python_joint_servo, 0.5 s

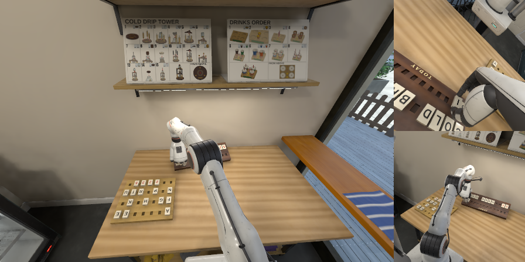R joints -19 55 55 -28 99 159, 719 208 79, 40 6 -91, -90 -15 -40, 18, tips 21 40 176, 22 94 178, 9 64 89, -14 61 80, -31 59 73. Torso joints 520. Base. Camera 31 151 805, 82 -6 -57, -7 -100 0
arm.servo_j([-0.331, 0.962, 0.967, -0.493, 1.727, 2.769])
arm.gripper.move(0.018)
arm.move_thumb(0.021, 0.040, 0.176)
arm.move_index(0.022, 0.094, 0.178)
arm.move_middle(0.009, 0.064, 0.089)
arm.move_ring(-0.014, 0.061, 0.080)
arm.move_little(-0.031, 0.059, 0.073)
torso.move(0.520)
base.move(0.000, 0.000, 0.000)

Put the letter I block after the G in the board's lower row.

arm.servo_j([-0.329, 0.992, 0.942, -0.491, 1.723, 2.767])
arm.gripper.move(0.003)
arm.move_thumb(0.022, 0.050, 0.174)
arm.move_index(0.023, 0.084, 0.175)
arm.move_middle(0.009, 0.063, 0.090)
arm.move_ring(-0.015, 0.061, 0.079)
arm.move_little(-0.030, 0.058, 0.073)
